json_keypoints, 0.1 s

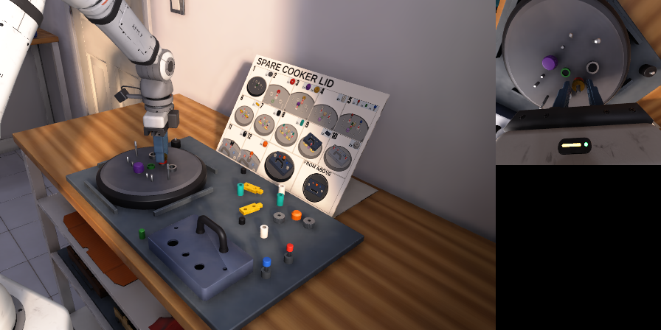R 614 71 78, 0 1 -100, 92 40 0, 31. Base. Camera -113 -517 557, 79 38 -48, 45 -89 3
{"arm": {"points": [613.6, 69.7, 198.0, 590.4, 60.3, 77.9, 637.3, 81.0, 78.1]}, "base": [0.0, 0.0, 0.000]}

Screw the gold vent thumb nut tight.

{"arm": {"points": [614.3, 69.7, 197.7, 598.2, 50.6, 77.6, 629.9, 90.8, 77.9]}, "base": [0.1, 0.0, 0.000]}
